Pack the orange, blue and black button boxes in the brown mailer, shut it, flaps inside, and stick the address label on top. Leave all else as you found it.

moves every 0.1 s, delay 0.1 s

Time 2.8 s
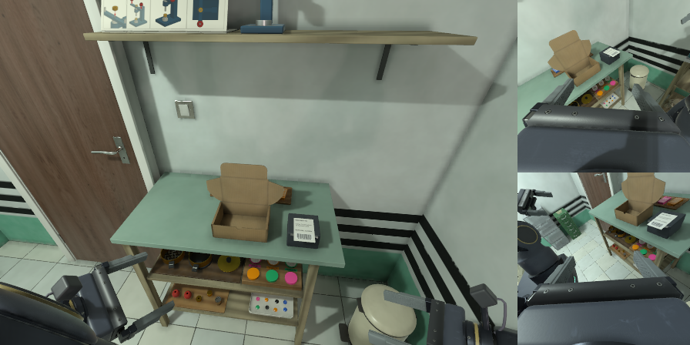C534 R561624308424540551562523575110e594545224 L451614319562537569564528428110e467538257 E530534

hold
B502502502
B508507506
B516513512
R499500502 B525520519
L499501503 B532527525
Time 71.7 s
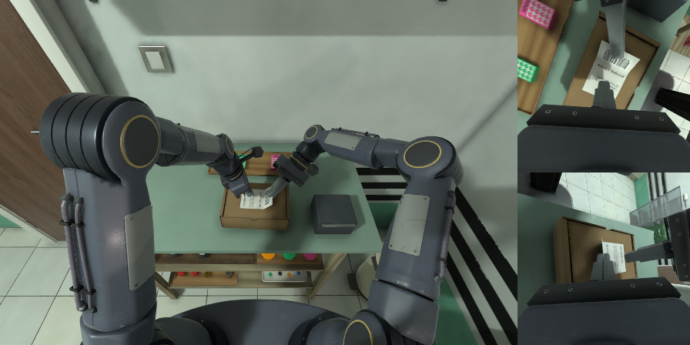C550 R511659357439564454426433505000e584586324 L499659358533594510529500404000e461547301 E500550

L514515498
R500501499 L504514499
L499509500
R500501499499500499520 L499506499
R500500499
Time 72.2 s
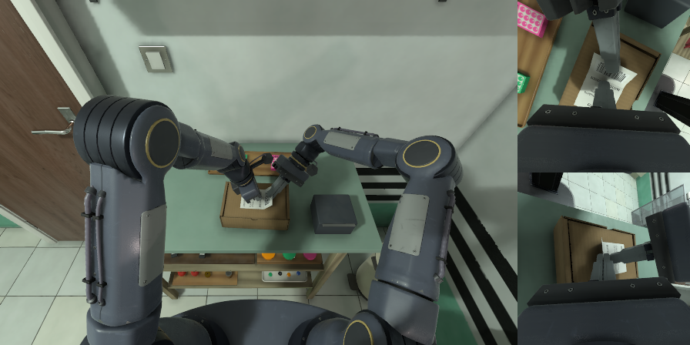C550 R511659357439565454426433504000e584586325 L503663358533594510529500404000e464549304 E500550

hold
hold
hold
hold
hold
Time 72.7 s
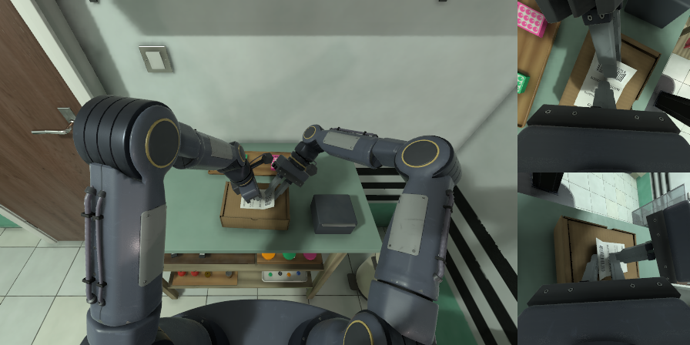C550 R511659357439565454426433505020e584586325 L503663358533594510529500404000e464549304 E500550

hold
hold
hold
R506498499
R515496498
R526490496
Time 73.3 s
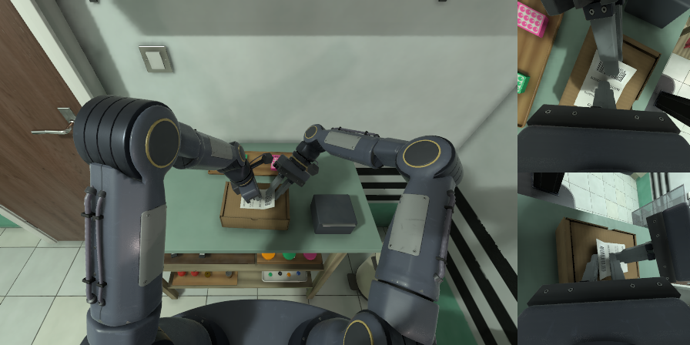C550 R514659357439565454426433505020e586585324 L503663358533594510529500404000e464549304 E500550

R533485494 L500504499
R538480489e524486480 L505496499
R542477484500500500540 L511488498
R542475479500500500540 L522489497
R539475478500500500540 L526498497
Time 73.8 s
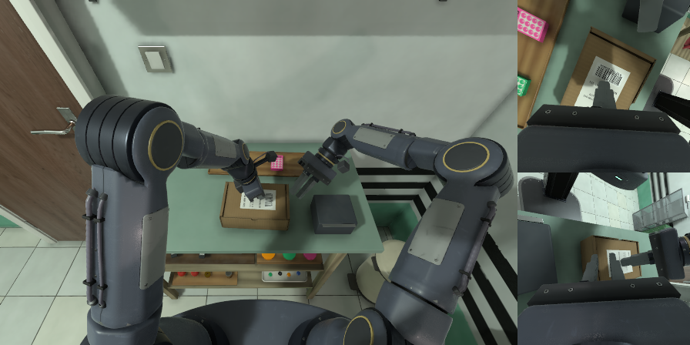C550 R532650351439565454426433505021e595579315 L506660357533594510529500404000e465548302 E500550

R534479480500499500540 L520509498
R525484485500499500537 L507514499
R513491491 L499510499
hold
L498505499499500500500
